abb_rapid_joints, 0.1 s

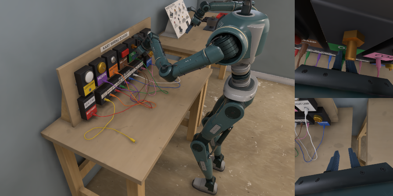R joints 103 88 -102 122 80 -62 21, 441 -362 279, 49 13 -86, 26 -96 1, 28. L joints 53 13 -51 81 18 -80 46, 643 78 204, 66 0 -75, -1 -100 -1, 12. Torso joints 458. Base. Camera -105 1259 882, 39 -71 -59, -88 -48 -1
T_ROB_R: MoveAbsJ [103.3,88.3,-102.2,122.0,80.2,-62.3,20.9], vmax, fine, tool0;
T_ROB_R: g_MoveTo 27.7;
T_ROB_L: MoveAbsJ [53.4,13.2,-50.9,81.3,17.9,-79.5,45.9], vmax, fine, tool0;
T_ROB_L: g_MoveTo 11.7;
Set_torso [457.9];
Set_base [0.0,0.0,0.0];

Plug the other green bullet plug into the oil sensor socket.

T_ROB_R: MoveAbsJ [103.3,88.3,-102.2,122.0,80.1,-62.3,20.9], vmax, fine, tool0;
T_ROB_L: MoveAbsJ [53.3,13.2,-50.9,81.7,17.9,-79.9,46.0], vmax, fine, tool0;
T_ROB_L: g_MoveTo 26.5;
Set_base [-0.1,0.0,0.0];
